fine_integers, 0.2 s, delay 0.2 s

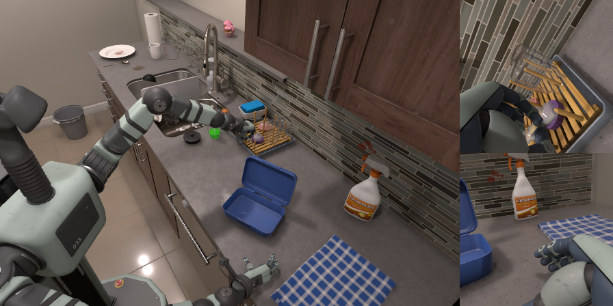R 650 99 40, -12 85 -52, 96 22 15, 79, tips 12 -6 105, 18 85 105, 3 85 105, -11 86 102. L 518 622 112, -1 27 -96, -65 -74 -20, 0, tips 14 -30 90, 16 -45 92, 6 -38 53, -9 -36 47. Camera 656 -388 899, -16 74 -65, 98 22 1
64969,9905,3965,-13372,-18317,-9181,7872,1245,-616,10456,1766,8540,10528,334,8492,10527,-1050,8551,10247,51820,62222,11182,-27061,9911,1549,0,1417,-2964,8975,1639,-4475,9167,561,-3772,5287,-861,-3573,4737

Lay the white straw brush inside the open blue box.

65025,9912,3907,-13384,-18317,-9174,7879,1252,-615,10468,1760,8546,10525,340,8513,10526,-1045,8572,10242,47113,53045,11290,-27343,8498,1472,59,1513,-3851,8577,1786,-3668,8659,564,-3774,5278,-859,-3577,4729
